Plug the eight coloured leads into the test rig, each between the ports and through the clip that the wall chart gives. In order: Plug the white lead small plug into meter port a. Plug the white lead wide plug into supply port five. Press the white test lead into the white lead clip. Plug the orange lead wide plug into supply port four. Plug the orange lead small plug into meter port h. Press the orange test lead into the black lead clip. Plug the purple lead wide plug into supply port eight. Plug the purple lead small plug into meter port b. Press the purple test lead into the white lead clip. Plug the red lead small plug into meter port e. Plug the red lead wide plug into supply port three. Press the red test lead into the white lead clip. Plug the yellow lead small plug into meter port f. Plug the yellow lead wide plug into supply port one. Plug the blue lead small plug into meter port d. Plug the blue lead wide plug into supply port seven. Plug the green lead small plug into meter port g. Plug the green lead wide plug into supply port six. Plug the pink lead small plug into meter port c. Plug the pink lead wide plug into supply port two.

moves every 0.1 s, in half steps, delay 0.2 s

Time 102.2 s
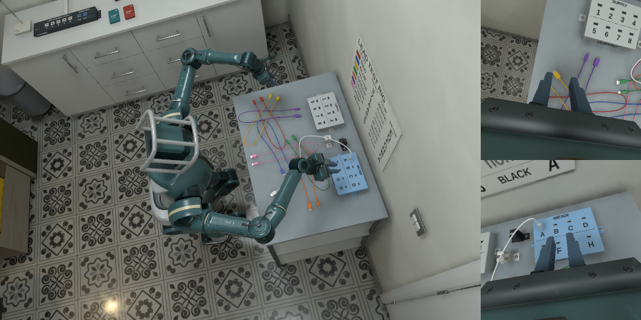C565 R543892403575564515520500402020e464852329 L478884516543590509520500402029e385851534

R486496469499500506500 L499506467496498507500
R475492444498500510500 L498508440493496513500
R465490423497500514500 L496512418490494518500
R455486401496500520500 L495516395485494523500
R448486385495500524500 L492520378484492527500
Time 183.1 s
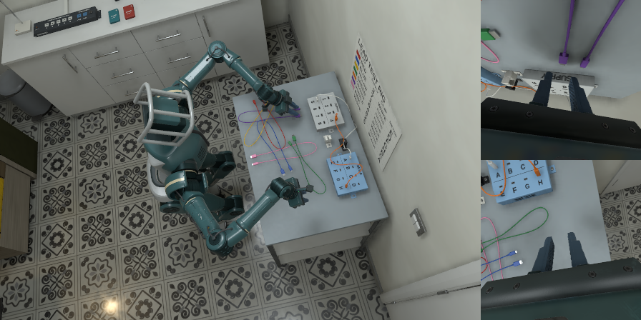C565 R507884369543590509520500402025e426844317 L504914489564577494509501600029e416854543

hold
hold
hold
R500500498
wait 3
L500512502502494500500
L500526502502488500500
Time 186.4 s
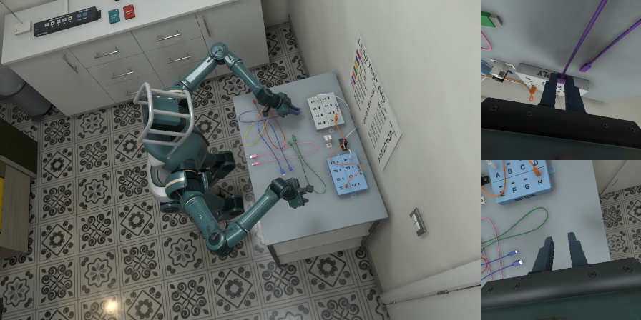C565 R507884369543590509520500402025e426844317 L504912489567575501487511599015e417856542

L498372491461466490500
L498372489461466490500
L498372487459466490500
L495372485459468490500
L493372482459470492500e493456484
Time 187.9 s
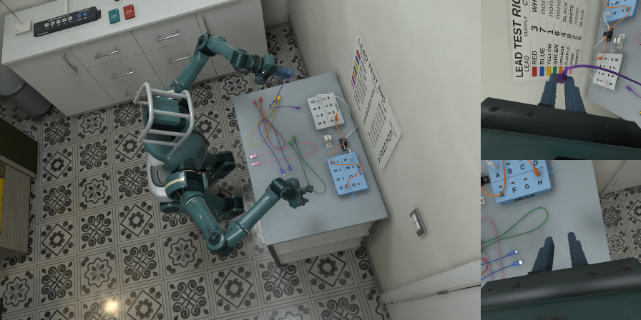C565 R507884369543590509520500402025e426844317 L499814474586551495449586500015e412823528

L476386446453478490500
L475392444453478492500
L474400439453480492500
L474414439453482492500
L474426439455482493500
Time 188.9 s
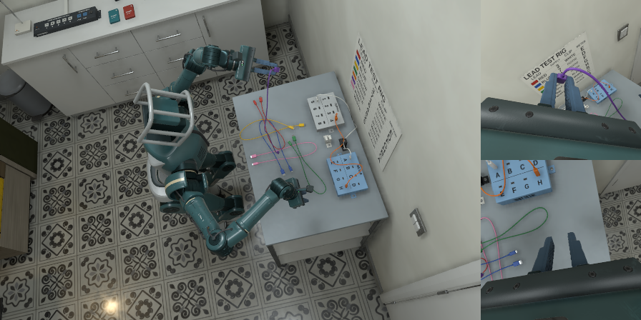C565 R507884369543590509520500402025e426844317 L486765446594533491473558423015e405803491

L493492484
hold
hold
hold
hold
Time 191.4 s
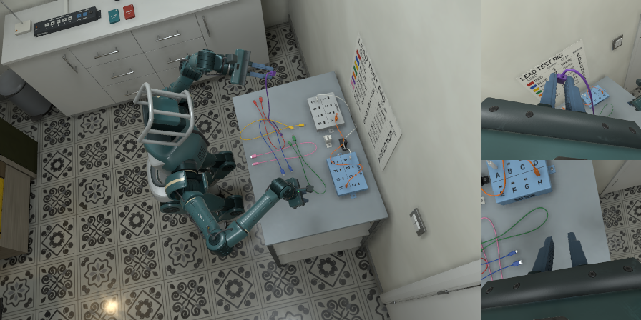C565 R507884369543590509520500402025e426844317 L484762441594532492475555420015e402802483

hold
hold
hold
hold
hold
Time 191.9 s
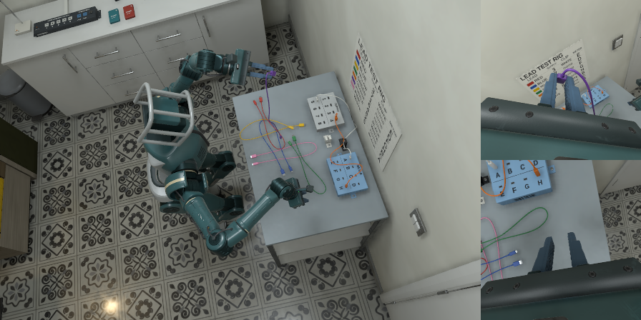C565 R507884369543590509520500402025e426844317 L484762441594532492475555420015e402802483

hold
hold
hold
hold
hold
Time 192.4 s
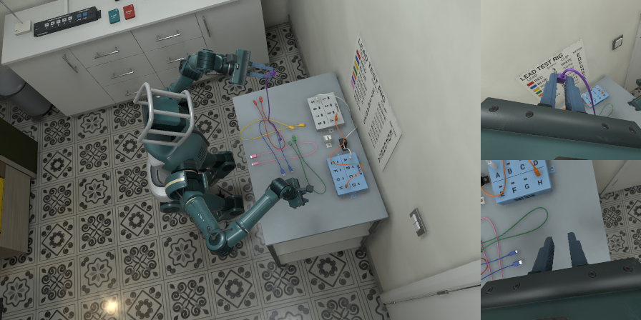C565 R507884369543590509520500402025e426844317 L484762441594532492475555420015e402802483

hold
hold
hold
hold
hold
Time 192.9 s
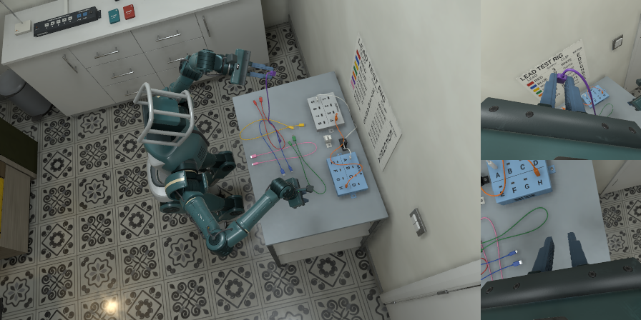C565 R507884369543590509520500402025e426844317 L484762441594532492475555420015e402802483

hold
hold
hold
hold
hold
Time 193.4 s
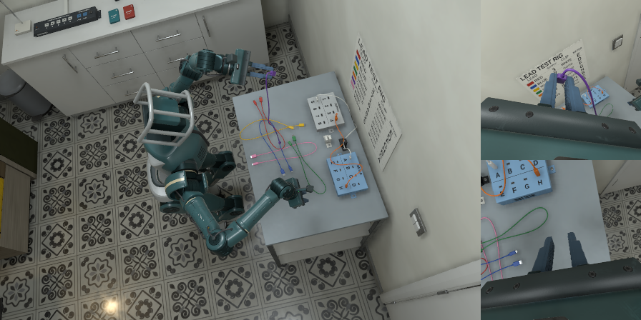C565 R507884369543590509520500402025e426844317 L484762441594532492475555420015e402802483

hold
hold
hold
hold
hold
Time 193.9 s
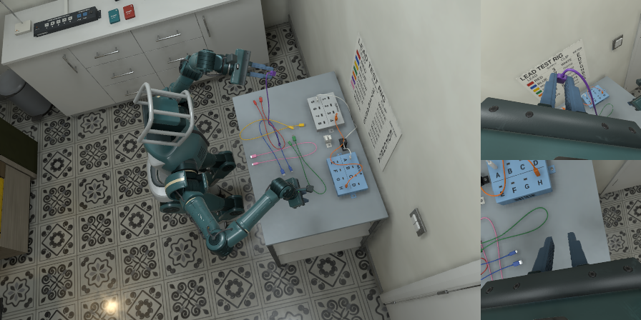C565 R507884369543590509520500402025e426844317 L484762441594532492475555420015e402802483

hold
hold
hold
hold
hold
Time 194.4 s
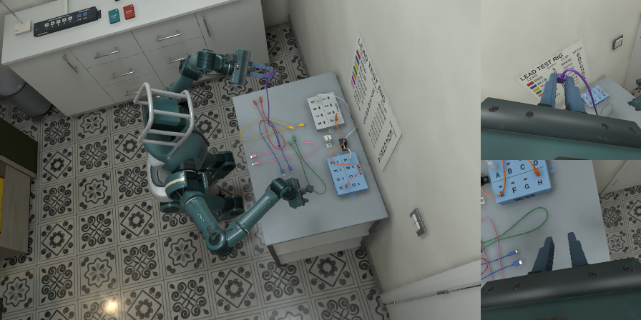C565 R507884369543590509520500402025e426844317 L484762441594532492475555420015e402802483

hold
hold
hold
hold
hold
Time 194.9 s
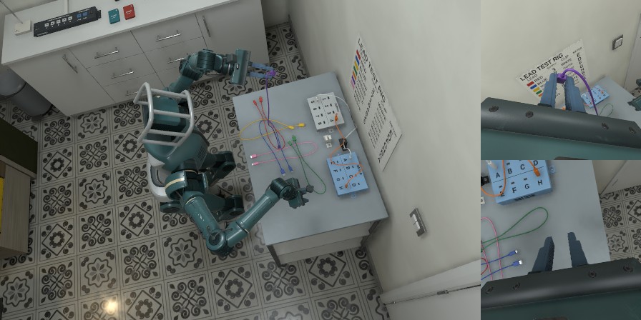C565 R507884369543590509520500402025e426844317 L484762441594532492475555420015e402802483

hold
hold
hold
hold
hold
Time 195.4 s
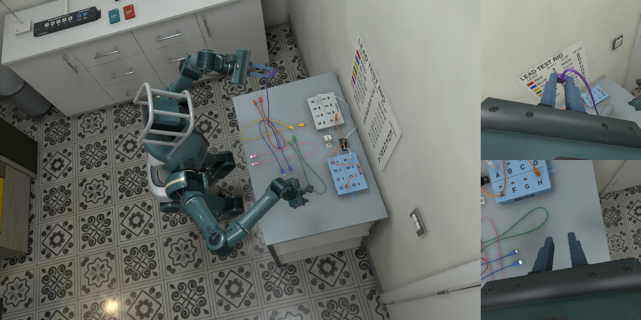C565 R507884369543590509520500402025e426844317 L484762441594532492475555420015e402802483

hold
hold
hold
hold
hold
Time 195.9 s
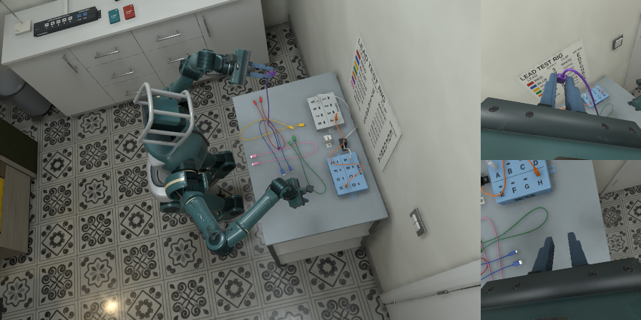C565 R507884369543590509520500402025e426844317 L484762441594532492475555420015e402802483

hold
hold
hold
hold
hold
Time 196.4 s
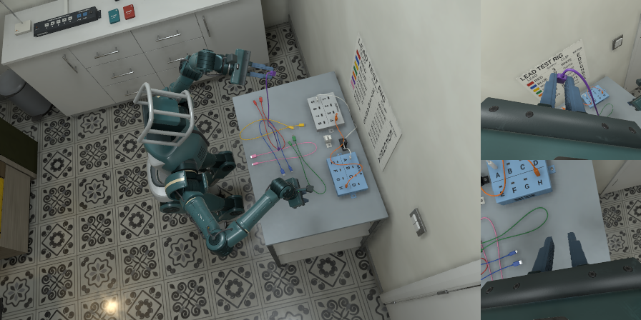C565 R507884369543590509520500402025e426844317 L484762441594532492475555420015e402802483

hold
L496500501
L491502502
L484502507
L478504508
L471506510
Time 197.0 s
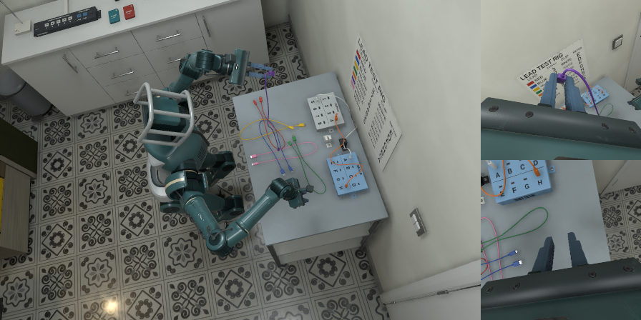C565 R507884369543590509520500402025e426844317 L483762441594532492475555420015e402802485

L467508512
L465508513
L465506513
L465506513
L465506513
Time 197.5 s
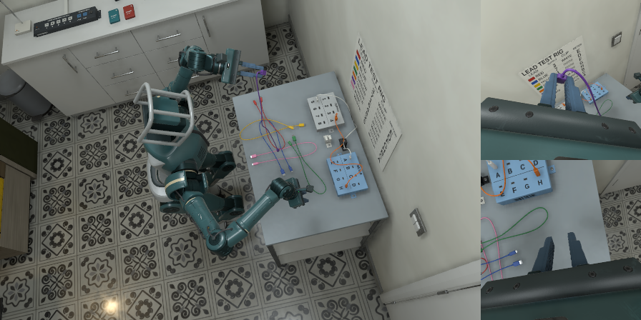C565 R507884369543590509520500402025e426844317 L475764444595532492475555420015e401801494

L465508513498500500500
L465508511
L467508512
L467508512
L469514512498500502500
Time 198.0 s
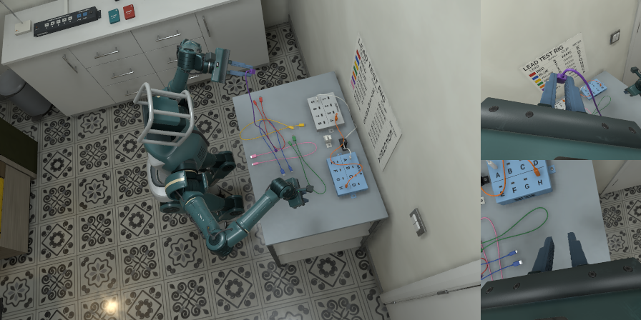C565 R507884369543590509520500402025e426844317 L466766447595531491475554420015e399801503

L476520509497498504500
L484532507494496507500
L491542504492494509500
L499550504490492508500
L509554506488492508500
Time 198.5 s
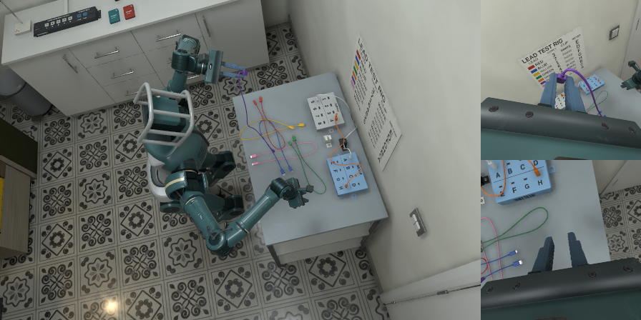C565 R507884369543590509520500402025e426844317 L460772449594534492475551418015e397801509

L529550510488492510500
L546542515488490510500
L567534520488490510500
L585530523488490508500
L602532531490490508500
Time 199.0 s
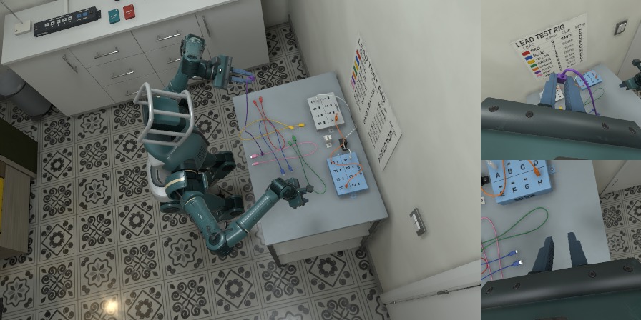C565 R507884369543590509520500402025e426844317 L466784452592540496478540411015e401805514

L608536532490490508500
L608546532489490506500
L604562531489488506500
L592580529489488506500e534536505
L579596524488488508500
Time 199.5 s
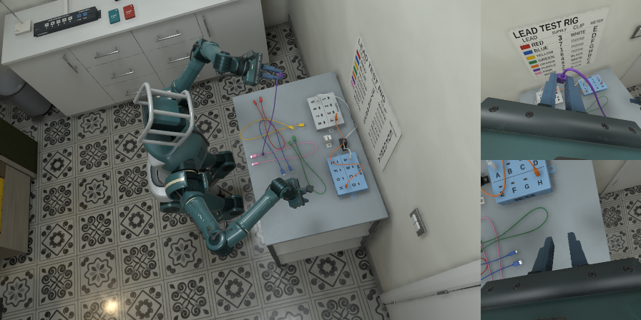C565 R507884369543590509520500402025e426844317 L493794460589547500484530406015e411812511

L560608518489488506500
L545618511491488506500
L528626502490488508500
L515632495490488508500
L504632491490488508500
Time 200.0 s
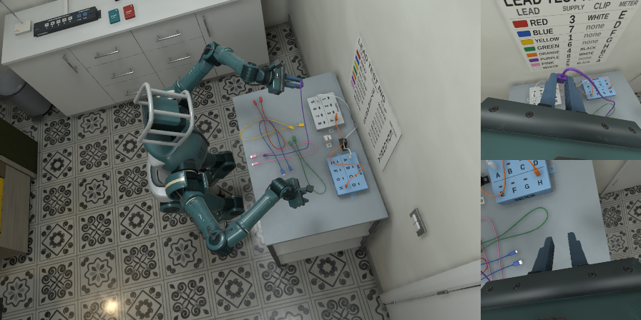C565 R507884369543590509520500402025e426844317 L509821465585552505493520402015e419823515

L498634489490488508500
L496634489491488506500
L496634491491488506500
L499634496491486506500
L508632502491486506500
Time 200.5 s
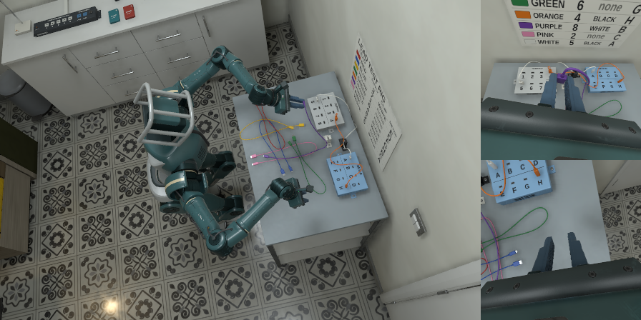C565 R507884369543590509520500402025e426844317 L510856463581557509503511401015e425836520

L522624511491486506500e519556498
L541616521491488506500e518554493
L559600530491488506500e517550487
L572586535493490505500
L574568536496492501500
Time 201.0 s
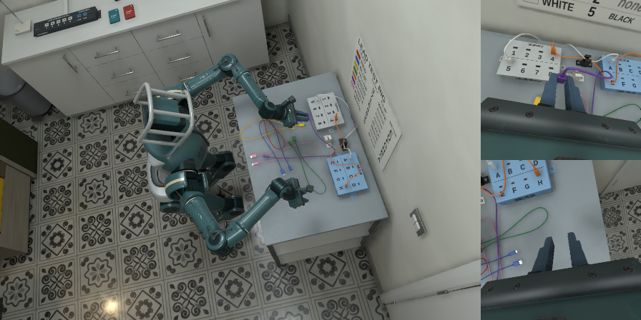C565 R507884369543590509520500402025e426844317 L516889465577563513515503401015e431851520

L567556532498496500500
L551546523498498500500
L534540515
L519528506
L510518502
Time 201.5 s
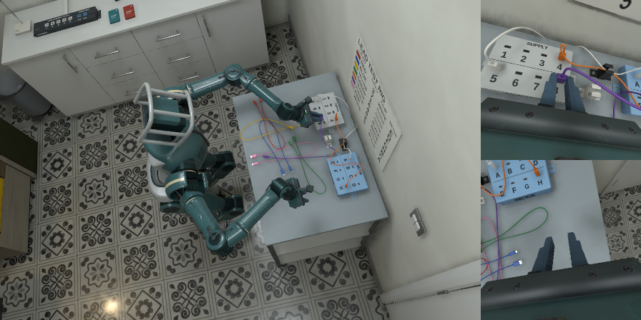C565 R507884369543590509520500402025e426844317 L532905473575565515520500402015e434862514

L502508498
hold
hold
hold
hold
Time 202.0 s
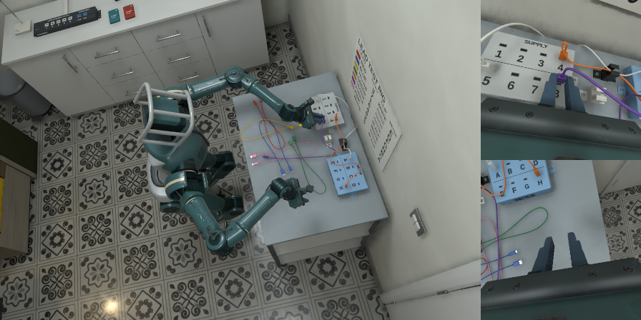C565 R507884369543590509520500402025e426844317 L534908473575564515520500402015e435865512

hold
hold
hold
hold
hold
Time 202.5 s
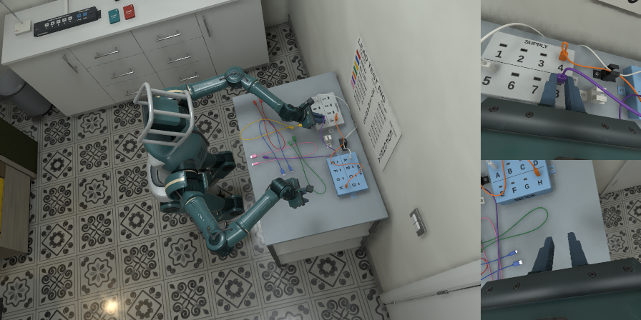C565 R507884369543590509520500402025e426844317 L534908473575564515520500402015e435865512

hold
L502508500
L504514503
L504516501
L502512500
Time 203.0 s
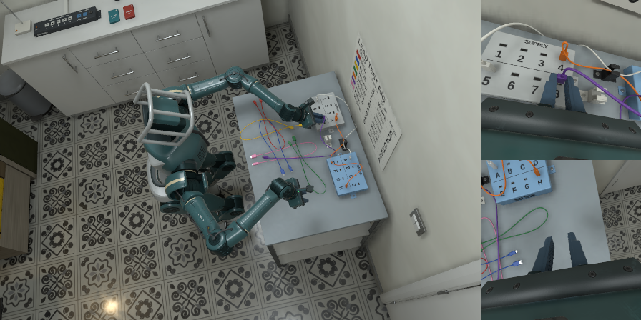C565 R507884369543590509520500402025e426844317 L534909473575564515520500402015e435865512

L502512498
L502512500
L500516500
L500522500
L500530502
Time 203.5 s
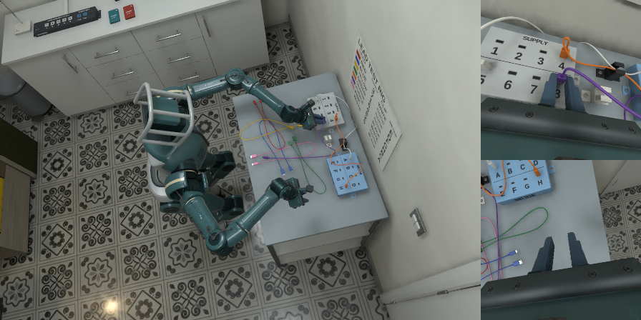C565 R507884369543590509520500402025e426844317 L535912473575564515520500402015e435867512

L500536502
L500536502
L500526500
L500520502
L500514502
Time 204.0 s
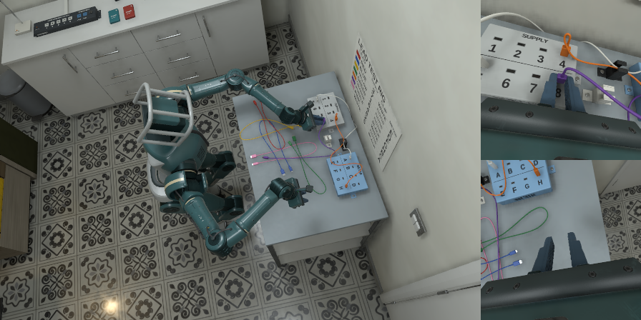C565 R507884369543590509520500402025e426844317 L535914473577562515520500402015e435869512

L500506502
L500498500
L500496500
hold
hold
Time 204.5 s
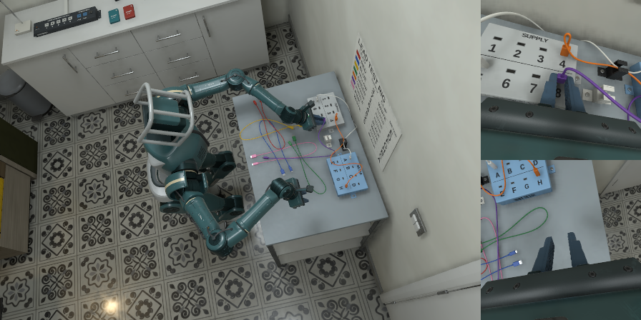C565 R507884369543590509520500402025e426844317 L535914473575564515520500402015e435869512

hold
hold
hold
hold
hold
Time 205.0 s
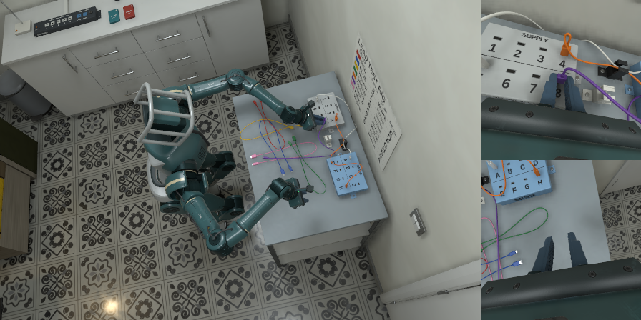C565 R507884369543590509520500402025e426844317 L535914473575565515520500402015e435868511

hold
hold
hold
hold
hold
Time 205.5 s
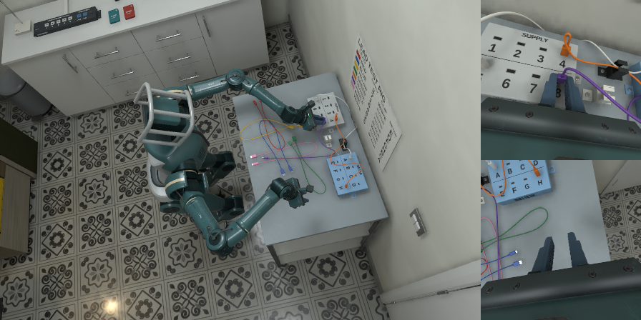C565 R507884369543590509520500402025e426844317 L535914473575565515520500402015e435868511

L500500500500500500500
hold
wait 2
R492504509499500506500 L500498500500500500510
R483508521500502512500 L500498500500500498509
R471514541500504522500
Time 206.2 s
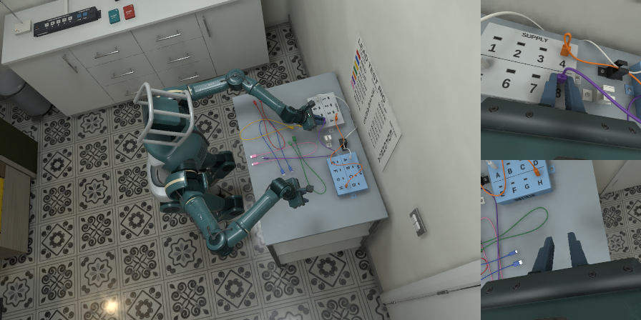C565 R507884369543590509520500402025e426844317 L535914473575565515520500402015e435868511

R462518556500506531500 L496502501500500500500
R450524574500506541500 L492496500
R440528584498508549500 L484486497
R435528591498508551500e555476572 L475470493
R434526593498508551500e553480578 L465456493
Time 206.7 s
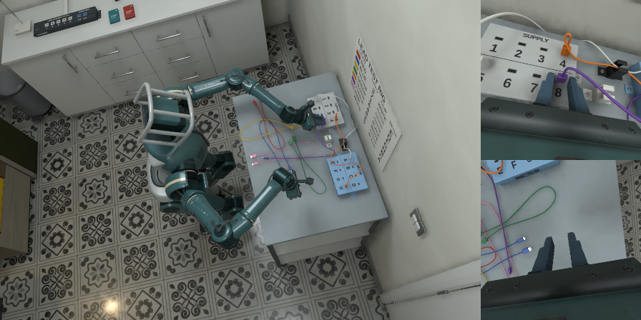C565 R499888380522597507516504401025e433839324 L534913474575564515520500402024e435868512

R434524593496508550500 L455440499
R437524591496508550500 L447432508499500504505
R437524591496508550500 L443434529499500506500
R437524589494508550500 L439442551498500510500
R442528584493508545500 L435460579499500514500
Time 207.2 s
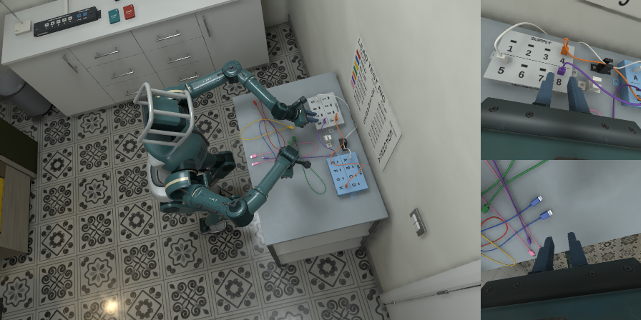C565 R482895405478597504506506400025e446836344 L524901473575565515520500402028e432861520

R450534576494506540500 L431474596499500516500
R459544563496504532500 L431482606496500518500e431482586
R465550550497504524500 L429484608496500518500
R474550536499502516500 L429486610496500518500
R483546525498502510500 L429486610498500518500
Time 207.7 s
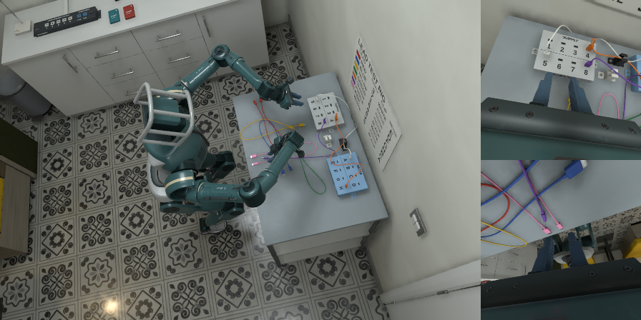C565 R468903425443582502499501400025e457844364 L507891493567573513520500402029e419854540

R491536516499502506500 L428486612498500520500
R494524509e503508513 L429486610496500520500
R497512504 L429486610496500518500
L429484608498500518500
L438486595499500516500e433500527
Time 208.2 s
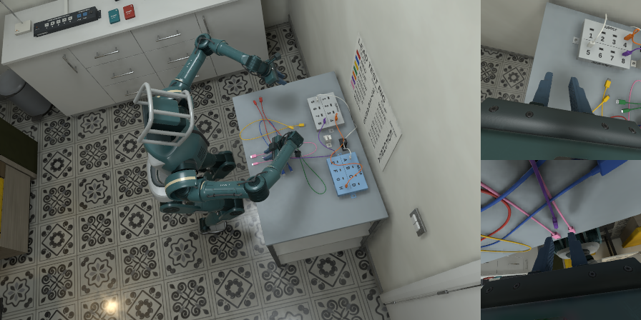C565 R464914432436576502497499400025e459852370 L488887521555583511520500402029e398855557

L449490581497500514500
L461492559498500510500
L476494538498498508500
L488498518
hold
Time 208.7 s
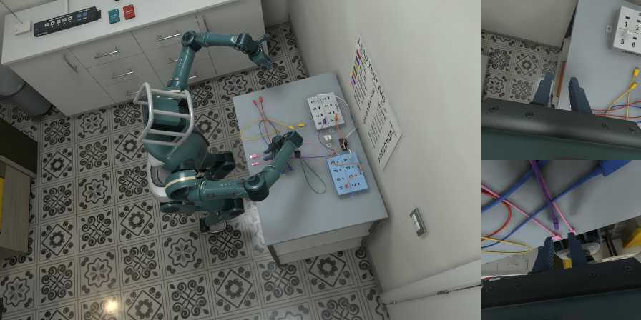C565 R464914432436577502497500400025e459851370 L473884543544589508519500402029e382856564

hold
hold
R508496489501498494500 L499502485502502502485
R517490475502498488500 L496506469
R532480455505498476500 L493508443501504506500
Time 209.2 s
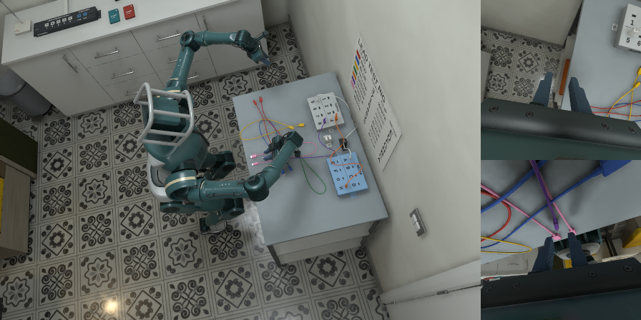C565 R464914432436577502497500400025e459851370 L472883546542590509520500402029e381856564

R543472437507496467500 L490512420500506510500
R556464417507494456500 L486516397502510513500
R564460405506492450500 L486520381501510515500e554480476
R569456402506492448500 L483520374501510515500e562474468
R569454400506490448500 L483520372501512515500
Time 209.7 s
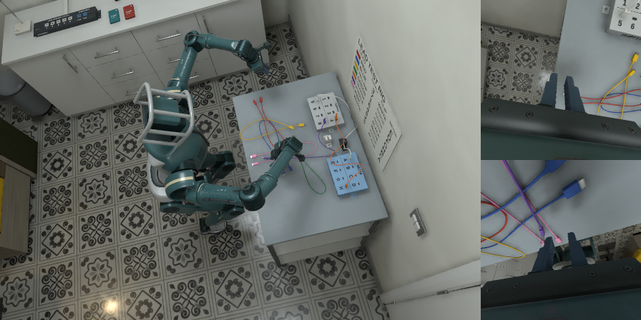C565 R473909419456590503501504400025e455843357 L470886529537593508515502401014e387854562

R569452400505490446500 L483522374499512516500
R571450402503490445500e437490418 L483522374499510516500
R571450402503492447500e438500424 L483520372499510516500
R569450404503492447500e439512428 L481520372499512514500
R561454412501492453500e445520438 L483520372499512514500
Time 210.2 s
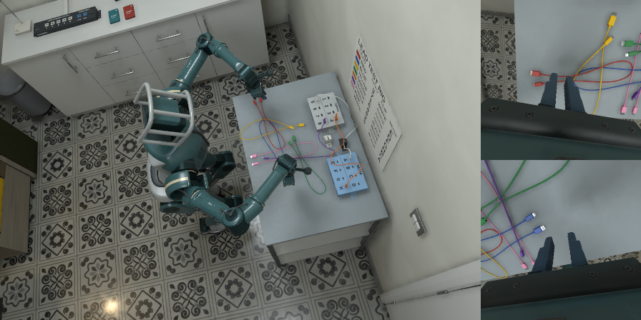C565 R491896393502600507512506401025e440838333 L465891497524597505506504400014e405849551

R552460425500494459500 L483520374497512516500
R539470447500496471500 L483520374497512516500
R525480466500498482500 L482522376497512514500
R513490484498498489500 L483526384498510512500
R503498495499500496500 L485532395498508512500
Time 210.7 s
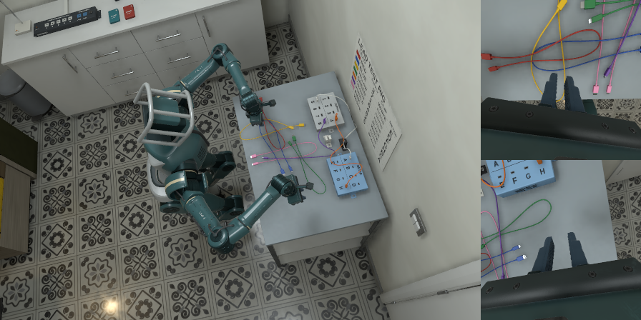C565 R505885372538592509519502402025e427842318 L461897464511599503495504400014e424847530

L487544414498508510500
L491552433496506507500
R500500500 L494554452497504505500
L496550469499504504500
L498538479
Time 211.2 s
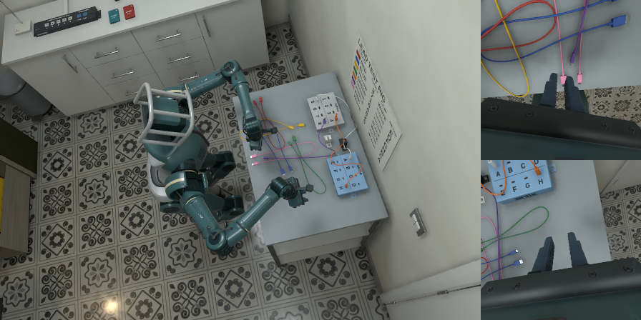C565 R507884369542590509520500402025e426843317 L458906438502600501487501401014e434852509

L498526487
L499512494498500500500
hold
hold
hold
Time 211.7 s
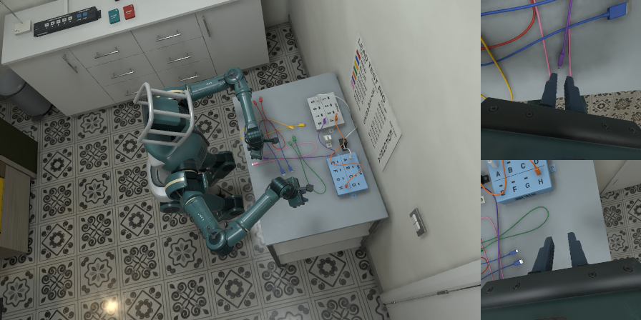C565 R507884369542590509520500402025e426843317 L457915433500600501485501401014e436857505

L501510504
L503522507
L502534509
L503538507
L501532504
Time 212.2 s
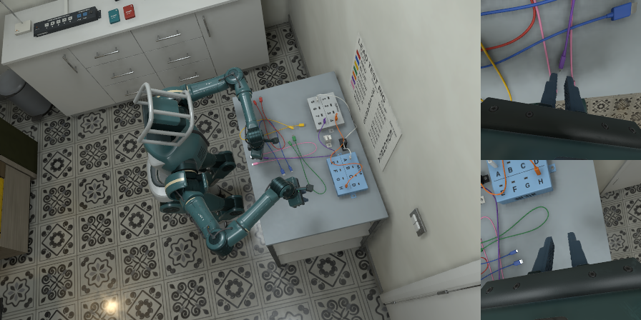C565 R507884369542590509520500402025e426843317 L457918434500600500485500401014e436858505

L502520502
hold
hold
L500500500500500500486
hold
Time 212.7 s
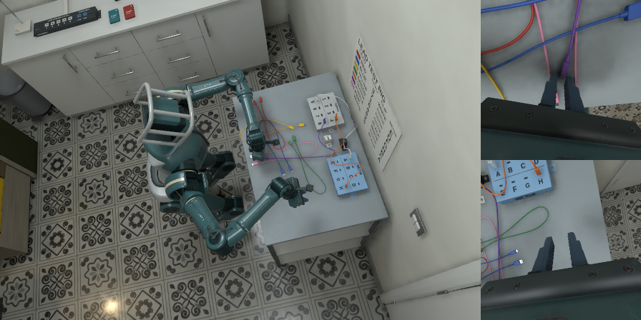C565 R507884369542590509520500402025e426843317 L458924435500600500485500401014e436861506

hold
hold
hold
hold
hold
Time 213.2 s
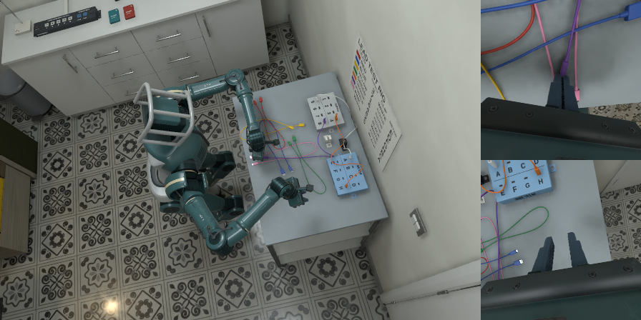C565 R507884369542590509520500402025e426843317 L458924435500600500485500401001e436861506

hold
L500492500
L500482500
L500468500500502500500
L502458500498502500500
L505452503493506496500
